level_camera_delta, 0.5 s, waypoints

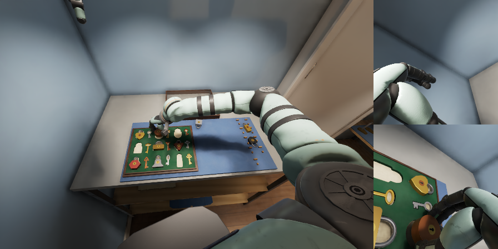R -119 512 397, 0 100 -1, -87 1 49, 34, tips 13 15 105, 20 61 105, 5 61 105. L -194 49 320, -18 98 7, 47 15 -87, 81, tips 13 10 103, 18 -89 104, 3 -90 105. Base. Head -22 45. Camera 564, 2 75 66, 100 -3 0

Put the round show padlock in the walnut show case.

R499508500504500500485t501513498i499493499m500494499 L501500500 B500500500
